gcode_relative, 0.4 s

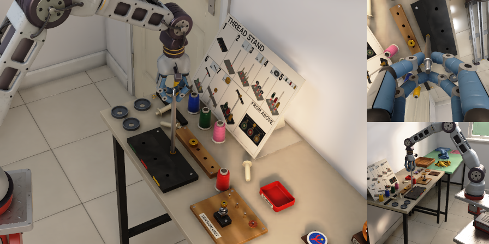R 465 -557 239, 0 0 -100, 2 100 0, 7, tips 18 -11 146, 18 12 145, -18 5 143, -18 -5 143. Camera -892 -281 1363, 73 -17 -66, -20 -98 3

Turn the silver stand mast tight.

G91 G1 X-6.8 Y-12.4 Z-0.2 A0.0 B-0.1 C-46.9 S0.0
